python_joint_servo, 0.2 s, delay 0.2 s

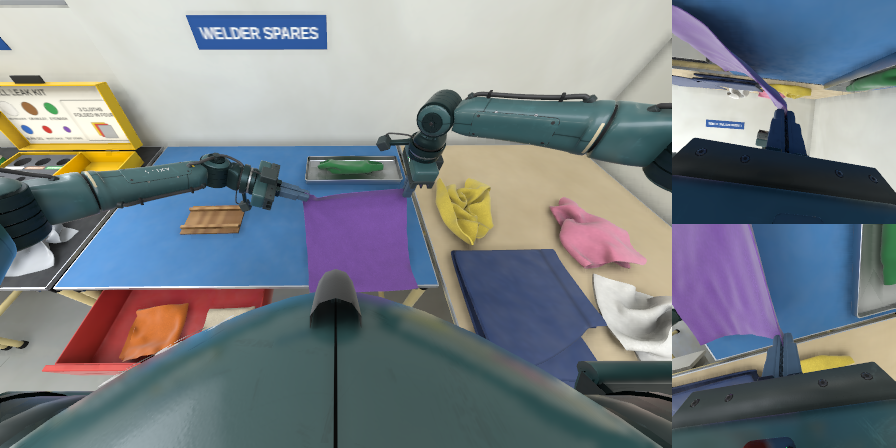R joints 94 38 -103 91 88 -75 -36, 524 -182 940, 11 0 -99, 99 -1 11, 2. L joints 76 43 -101 79 -19 45 -105, 522 82 928, 5 -91 -41, 99 0 12, 2. Torso joints 415. Base. Head 0 52. Camera 105 0 1336, 62 0 -78, 0 -100 0
right.servo_j([1.635, 0.663, -1.797, 1.590, 1.530, -1.315, -0.629])
right.gripper.move(0.002)
left.servo_j([1.323, 0.753, -1.757, 1.376, -0.340, 0.787, -1.829])
left.gripper.move(0.002)
torso.move(0.415)
base.move(0.000, 0.000, 0.000)
head.move(-0.001, 0.902)

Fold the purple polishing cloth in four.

right.servo_j([1.591, 0.607, -1.828, 1.472, 1.509, -1.241, -0.684])
right.gripper.move(0.000)
left.servo_j([1.272, 0.656, -1.740, 1.192, -0.336, 0.842, -1.896])
left.gripper.move(0.003)
